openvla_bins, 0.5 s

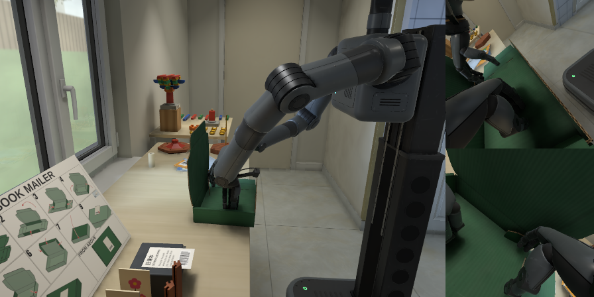R 6 139 1257, 11 96 27, -99 7 13, 74, tips 17 1 123, 28 91 125, 6 92 125, -17 93 121. L 37 216 1085, -3 99 11, -6 10 -99, 20, tips 17 -28 124, 25 -64 125, 6 -65 125, -14 -65 121. Base. Camera 1242, 1 -96 -29

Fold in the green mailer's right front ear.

160 75 140 128 121 128 198 128 128 128 128 128 128 128 128 128 128 128 128 128 128 128 128 128 128 76 128 128 128 129 127 128 128 128 128 128 128 128 128 128 128
